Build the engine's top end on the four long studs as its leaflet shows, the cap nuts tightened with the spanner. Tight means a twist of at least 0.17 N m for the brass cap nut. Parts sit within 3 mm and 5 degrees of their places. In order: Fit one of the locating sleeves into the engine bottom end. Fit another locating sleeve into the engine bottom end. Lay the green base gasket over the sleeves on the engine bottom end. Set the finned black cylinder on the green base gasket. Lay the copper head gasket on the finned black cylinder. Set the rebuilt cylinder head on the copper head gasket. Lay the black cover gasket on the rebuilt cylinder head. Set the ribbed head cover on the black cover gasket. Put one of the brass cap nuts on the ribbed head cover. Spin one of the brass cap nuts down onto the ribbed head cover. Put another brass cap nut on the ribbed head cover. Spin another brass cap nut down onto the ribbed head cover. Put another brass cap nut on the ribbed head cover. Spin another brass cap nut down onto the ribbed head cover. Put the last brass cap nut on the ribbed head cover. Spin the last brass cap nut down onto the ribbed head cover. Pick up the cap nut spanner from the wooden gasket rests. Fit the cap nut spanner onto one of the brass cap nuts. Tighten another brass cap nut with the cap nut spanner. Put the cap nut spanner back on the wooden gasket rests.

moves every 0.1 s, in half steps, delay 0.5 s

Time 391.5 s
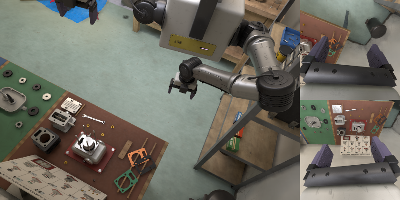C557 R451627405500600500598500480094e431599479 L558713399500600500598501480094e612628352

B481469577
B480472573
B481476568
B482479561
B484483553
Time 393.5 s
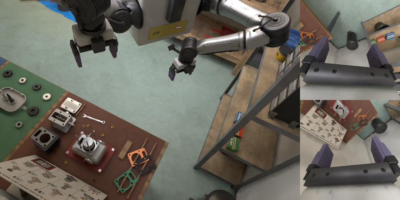C557 R471627365500600500590500544094e409599416 L559713426500600500590500544094e631628418

R451534466499500492500e472548497
R444544461500500493500e471554496
R441556456500498493500e473560492
R440568453500496493500e474570488
R443580453502492494500e478574483
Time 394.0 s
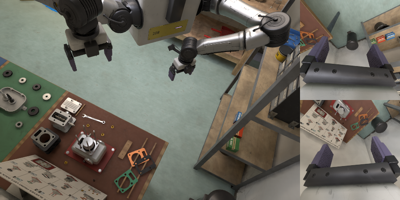C557 R465630362503600500590497544094e405605416 L559713426500600500590500544094e631628418

R449592452502490497500e482580477
R458604449502486497500e488582473
R470612450504482498500e495582466
R484614451506480502500e505582456
R499618452506476505500e513580450
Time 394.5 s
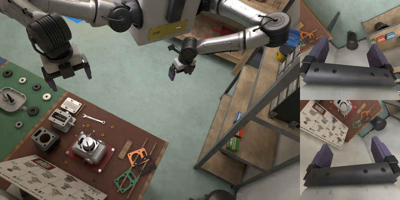C557 R450644350511599500588490546094e398622413 L559713426499600500590500544094e631628418

R510616453505472506500e522576447 L502500501
R522610454504468508500e527570443
R531606458503466512500e536560442 Le498500499
R540594460502464514500e541548441
R544580461501462516500e546540442
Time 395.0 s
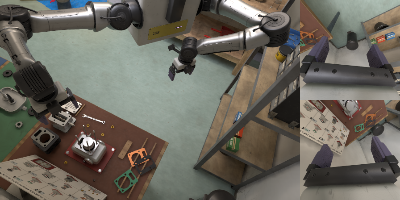C557 R442673337513599506580486558094e398644403 L559713426500600500590500544094e631628418

R545568463501462516500e549532444
R543556465500464517500e548522449
R539546467500466517500e549516451
R537536470500470517500e544508458
R532526474498474516500e538502466
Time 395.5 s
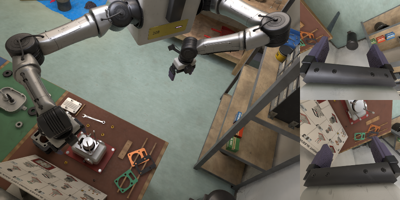C557 R449700326501599513560490580094e408659388 L559713426500600500590500544094e631628418

R527518478496478515500e534502471
R519512482499482512500e526498479
R515508486498486509500e519498484
R509504492498492506500e513500490
R505502496499496502500
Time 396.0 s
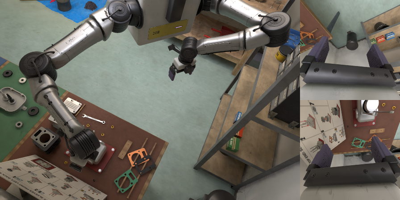C557 R460713317482598510533496594094e420663376 L559713426500600500590500544094e631628418

hold
hold
hold
R500504500500500500460
R499526502500500500460
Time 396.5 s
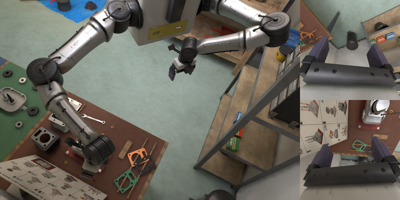C557 R464716313472596506521500598094e424663372 L559713426500600500590500544094e631628418

R499556502500500500460
R500588500
R501608498500500500460 L500500500
R500616500500500500460
R499618502500500500460
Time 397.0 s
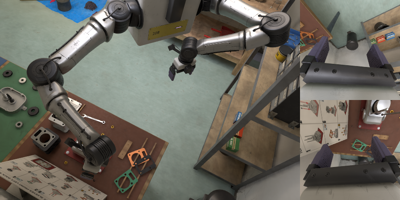C557 R464718313472596506521500598094e424663372 L559713426500600500590500544094e631628418

R499618502500500500461e532544491
R500618500e537544490
R501616498
R500610500
R500588500
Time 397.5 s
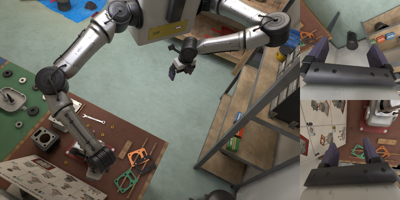C557 R464745313472596506521500598050e430674371 L559713426500600500590500544094e631628418

R500562500
R500532500
hold
hold
hold
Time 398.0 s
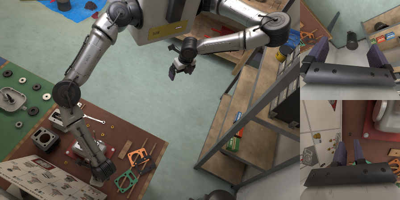C557 R464775313472596507521499598020e441687369 L559713426500600500590500544094e631628418

hold
hold
R500500497
hold
R501498498
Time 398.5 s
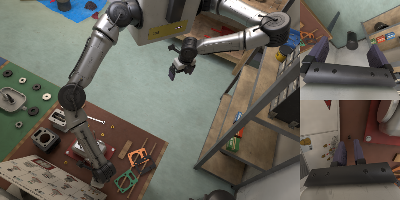C557 R464779313472596506521500598020e442690370 L559713426500600500590500544094e631628418

hold
R500500500
R500504500
R502518501
R504534501
R504538501
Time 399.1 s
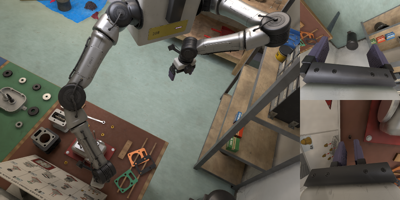C557 R464778313472596506521500598020e443690369 L559713426500600500590500544094e631628418

R503532500
R500526500
R500522500
R500514500
hold
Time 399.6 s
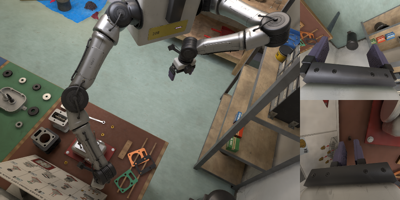C557 R465784313472596506521500598020e446693369 L559713426500600500590500544094e631628418

hold
R499500502500500500480
hold
hold
hold
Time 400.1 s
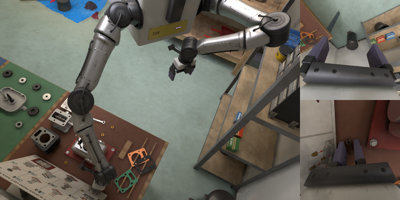C557 R465789313472596506521500598020e450696370 L559713426500600500590500544094e631628418

hold
hold
hold
hold
R501472498
R501438498
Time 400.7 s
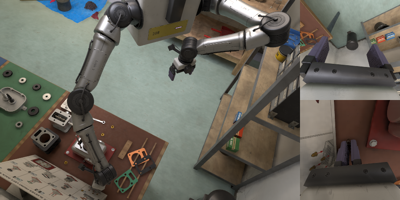C557 R465789313472596506521500598008e449696370 L559713426500600500590500544094e631628418

R498404499e445440497
R499386504500498500500e438430499
R499378514500494500500e432428507
R500378527502490501500
R499382544502484501500
R500386557503480500500
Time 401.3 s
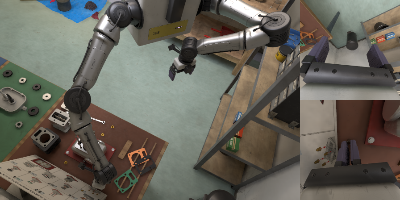C557 R465780313472596506521500598007e442689369 L559713426500600500590500544094e631628418

R498396573503474500500
R497408585503470500500
R498418596500466500500
R499428602500464500500
R499450602503464500500
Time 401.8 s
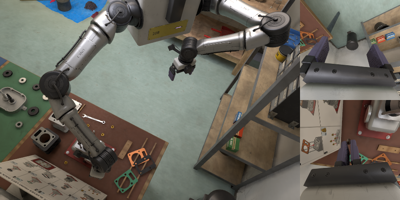C557 R465749320471596502511501599007e424672375 L559713426499600500590500544094e631628418

R499474592503466500500
R500506560502478501500
R501528526
R502524504
hold
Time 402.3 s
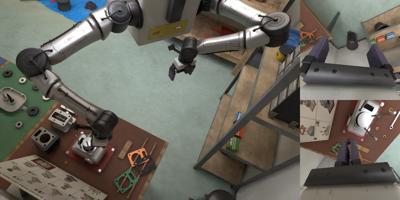C557 R464726344472596494482501598007e408660388 L559713426499600500590500544094e631628418

hold
hold
R500502500
R500506500
R500512500498500499500
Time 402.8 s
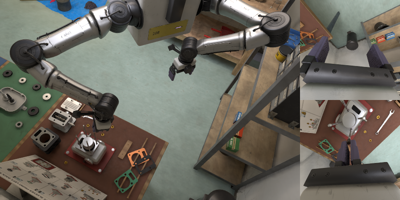C557 R465728354472596491469500595007e406660391 L559713426500600500590500544094e631628418

R500520500
R500538500
R500556500
R500570500
R500578500e518522483
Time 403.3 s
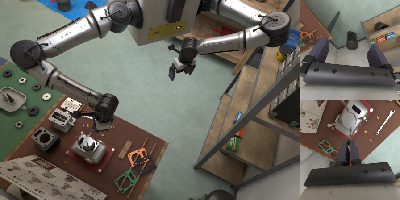C557 R465729354473596491469500595007e406660390 L559713426500600500590500544094e631628418

R500580500
R500578500
R500578500
R500574500
R500560500
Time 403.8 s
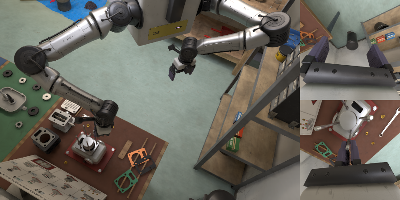C557 R465745354473596491470500595007e409665388 L559713426500600500590500544094e631628418

R500542500
R500528500
R500520500
R502512501
hold
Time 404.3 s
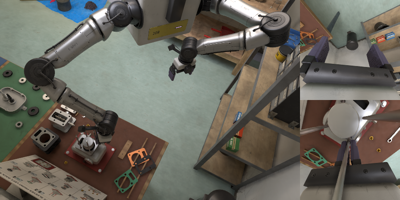C557 R465765354473596491469501595007e415674384 L559713426500600500590500544094e631628418

hold
R500502500501498498510
R500502500501498498509
R500502500500500500500
hold
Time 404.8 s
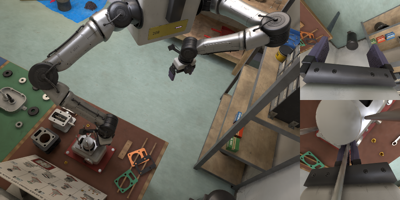C557 R465769354473596491469501595007e416676383 L559713426500600500590500544094e631628418

hold
hold
R500484500
R500458500
R498432499
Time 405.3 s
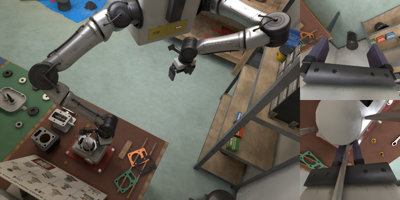C557 R465769354473596491469501595016e416676383 L559713426500600500590500544094e631628418

R498418499
R500406500
R500392500500502500500
R497382498500508500500
R494380495502520501500
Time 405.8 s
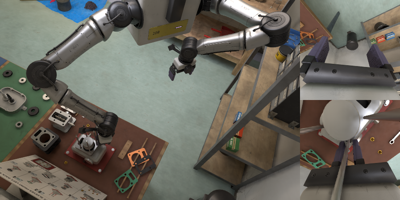C557 R465761354473596490469501595016e413672385 L559713426500600500590500544094e631628418

R487392490502538501500
R481414486500562500500
R476444482501578498500
R474478478503586500500
R474502478502588501500
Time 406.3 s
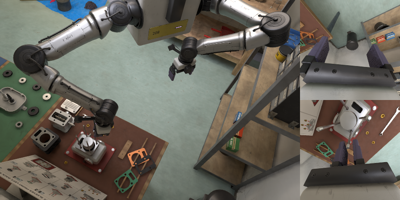C557 R464732354472596492476501597016e407661390 L559713426499600500590500544094e631628418

R476514479502590501500
R477514478500588500500
R475514476500588500500
R477516478500588500500
R478516476500588500500
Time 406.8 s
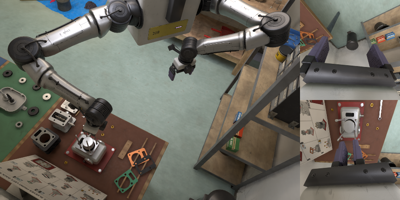C557 R458720349474596512543500591016e405658391 L559713426500600500590500544094e631628418

R478514476500586500500
R476514475499586502500
R478514473499588502500
R478514473500588500500
R478522473500588500500
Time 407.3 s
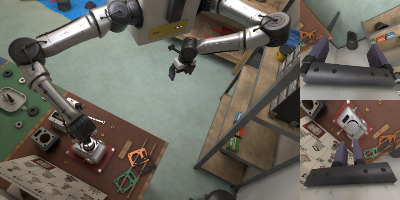C557 R452724343491596528595500530016e405659391 L559713426500600500590500544094e631628418

R478534473500586500500
R479560474498580499500
R482590477498568499500e508514489
R489610484500550500500
R496616489499530502500
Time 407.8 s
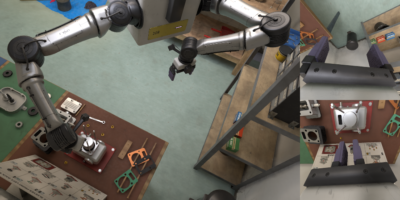C557 R446729336513596526588501452016e404658393 L559713426500600500590500544094e631628418

R497622498499514502500
R498622499
R500606500
R502580501
R500550503e521526486
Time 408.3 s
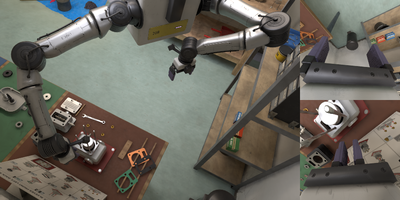C557 R442752331525596515549501413016e407664390 L559713426500600500590500544094e631628418

R500522500
hold
hold
hold
R506516509
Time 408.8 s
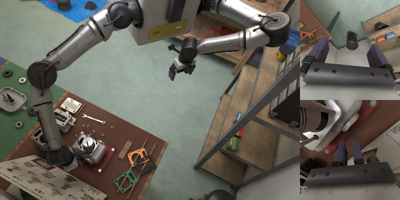C557 R441776331525596514548501412016e416677384 L559713426500600500590500544094e631628418

R508532516
R510538517
R507532510
R502526504
R500522500
R500514500
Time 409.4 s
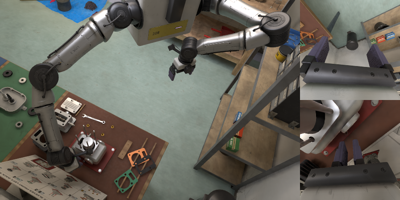C557 R442779332525596514548500412016e417679384 L559713426500600500590500544094e631628418

hold
hold
R500500500500500500483
hold
hold
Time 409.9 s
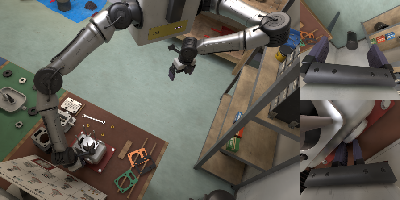C557 R443787334525596514548500412016e419684383 L559713426500600500590500544094e631628418

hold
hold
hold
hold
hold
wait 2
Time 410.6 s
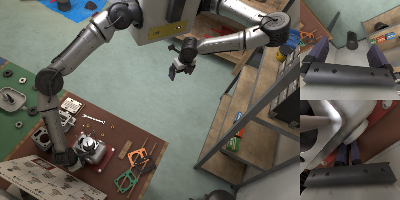C557 R443787334525596514548500412008e419684383 L559713426500600500590500544094e631628418

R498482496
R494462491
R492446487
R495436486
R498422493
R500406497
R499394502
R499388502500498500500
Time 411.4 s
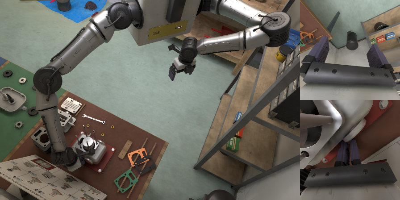C557 R442782333525596514548500412008e417679384 L559713426500600500590500544094e631628418

R500386507500494500500
R499388514501490498500
R497392528501480498500
R497398538501472498500
R496420549503464500500
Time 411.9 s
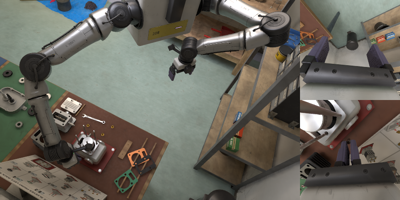C557 R442758332525596513548500412007e407665390 L559713426499600500590500544094e631628418

R495450556503460500500
R497492540503470500500
R498518516
R502520501500498500500
hold
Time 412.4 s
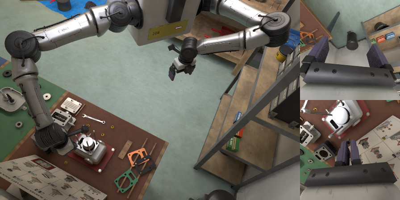C557 R441729338522596517562499422007e399653401 L559713426499600500590500544094e631628418

hold
hold
R500502500
R500506500
R500512500
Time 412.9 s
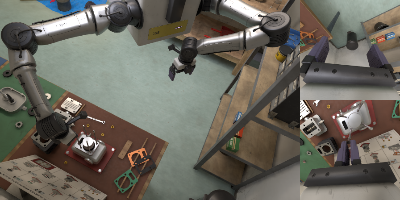C557 R441728345519596521574500433007e398652402 L559713426500600500590500544094e631628418

R501520498
R500540500
R500558500
R500570500
R498576499
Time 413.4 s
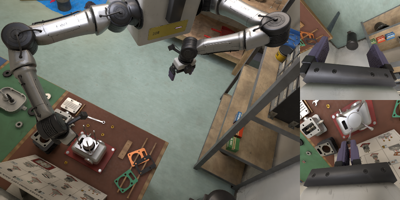C557 R441729345519596521574500433007e398652402 L559713426500600500590500544094e631628418

R500580500
R500580500
R500578500e522532474
R500574500e524528471
R500558500e521524476
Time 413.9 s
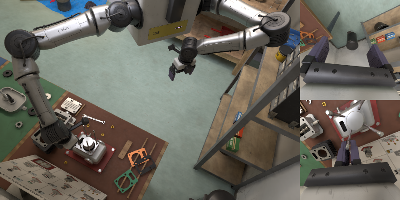C557 R441745345519596522574500433007e401658397 L559713426500600500590500544094e631628418

R500540500e513522490
R500528500e509516494
R500522500
R500512500
hold
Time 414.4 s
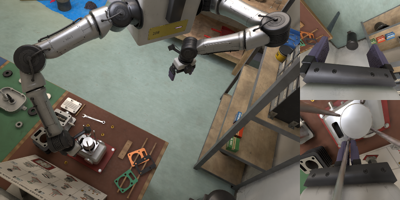C557 R441764345519596521574500433007e407666391 L559713426500600500590500544094e631628418

hold
hold
hold
hold
R497502500
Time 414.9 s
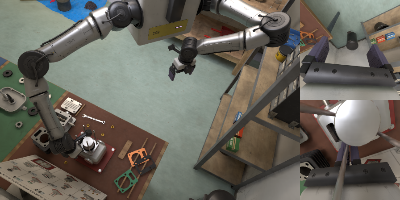C557 R441769345519596521574500433007e408668389 L559713426500600500590500544094e631628418

hold
hold
R499502502500500500510
R499502502500500500509
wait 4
R498496503
R498472503
R500444500
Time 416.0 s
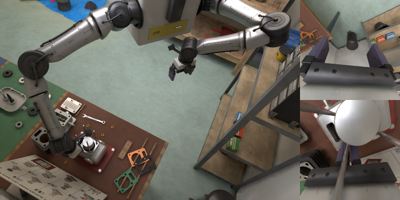C557 R441769345519596521574500433015e408668389 L559713426500600500590500544094e631628418

R500420497
R501406498
R500392500
R503382500
R511378498500500500500
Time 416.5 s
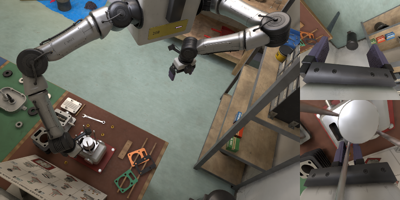C557 R440763345519596521574500433016e406665391 L559713426500600500590500544094e631628418

R528384496499502502540
R560408493496506505540
R591440488495510506540
R612484486495512506540
R615522486494512508540
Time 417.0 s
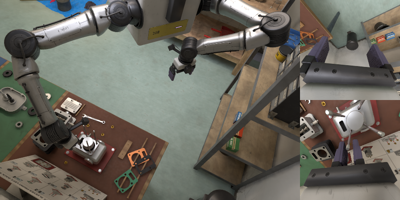C557 R441734345519596521574500433016e399654400 L559713426499600500590500544094e631628418

R614546488494512508540
R613554489494512508535e560542430
R611556488493510510500
R611554485493510510500
R610558487494512508500
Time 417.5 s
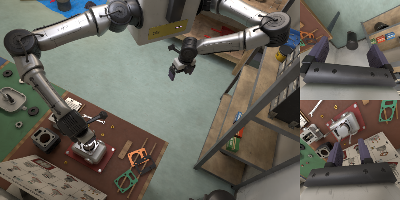C557 R464723342514598515568501427048e404657393 L559713426500600500590500544094e631628418

R608558488494512508500
R604564490494510508500
R600572490496510509500
R586586492497510508500
R570598493495508506500
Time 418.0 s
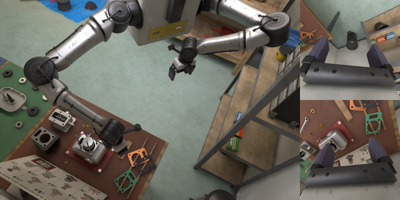C557 R494738338507599508560502420083e423670375 L559713426500600500590500544094e631628418

R549610494496504505500e578556493
R532612497498502503500e563550502
R516594499
R504568501
R497536498
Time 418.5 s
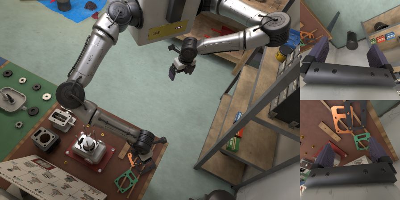C557 R518759335500600504552504415083e448685365 L559713426500600500590500544094e631628418

hold
R498500499
hold
R500504500500502500500
R500520497
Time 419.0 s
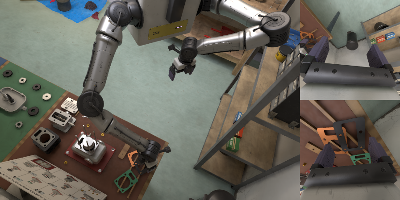C557 R523780335498600503551504414083e460695366 L559713426500600500590500544094e631628418

R501536498
R502540501
R500532500
R498516499498500499500
hold
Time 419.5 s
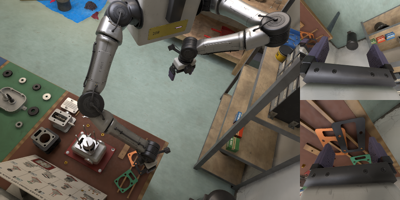C557 R523781335498600503550503414083e460696366 L559713426500600500590500544094e631628418

hold
hold
R500502500500500500497
hold
hold
